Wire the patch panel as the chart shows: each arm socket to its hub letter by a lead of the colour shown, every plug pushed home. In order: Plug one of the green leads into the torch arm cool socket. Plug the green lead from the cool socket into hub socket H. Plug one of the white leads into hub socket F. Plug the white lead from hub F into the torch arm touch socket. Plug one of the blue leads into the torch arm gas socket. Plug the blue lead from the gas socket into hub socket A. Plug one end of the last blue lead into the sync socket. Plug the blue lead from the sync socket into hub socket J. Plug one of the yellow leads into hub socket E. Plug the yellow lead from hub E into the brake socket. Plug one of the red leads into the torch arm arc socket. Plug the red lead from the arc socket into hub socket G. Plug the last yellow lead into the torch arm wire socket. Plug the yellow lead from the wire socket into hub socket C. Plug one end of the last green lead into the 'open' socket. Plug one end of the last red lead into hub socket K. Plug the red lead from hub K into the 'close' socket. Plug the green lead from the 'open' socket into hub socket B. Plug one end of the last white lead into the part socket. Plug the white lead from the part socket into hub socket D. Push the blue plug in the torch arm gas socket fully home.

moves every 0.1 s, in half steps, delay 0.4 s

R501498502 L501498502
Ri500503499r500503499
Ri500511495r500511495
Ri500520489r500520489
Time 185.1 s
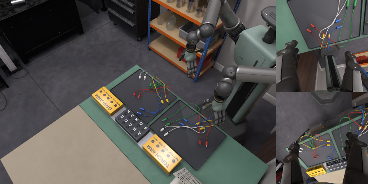C554 R571751486501600500539500408126t500425645i523574647m500574647r477574647e613671551 L597757402501600501461500592126t500576645i523426647m500426647r477426647e673680402

Ri500519489r500519489
Ri500516489r500516489
Ri500511491r500511491
Ri500507494r500507494
hold
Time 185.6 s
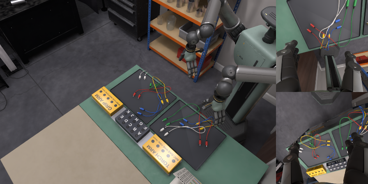C554 R571751486501600500539500408126t500425645i523591638m500574647r477591638e613671551 L597757402501600501461500592126t500576645i523426647m500426647r477426647e673680402

hold
Li500498499r500498499
Li500490495r500490495
Li500486493r500486493
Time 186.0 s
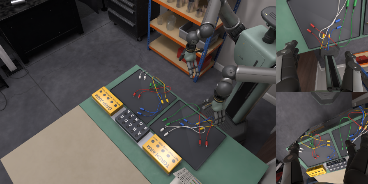C554 R571751486501600500539500408126t500424645i523602629m500574647r477602629e613671551 L597757402501600500461500592126t500576645i523426647m500426647r477426647e673680402

Li500481489r500481489
Li500485491r500485491
Li500488492r500488492
Li500491493r500491493
hold
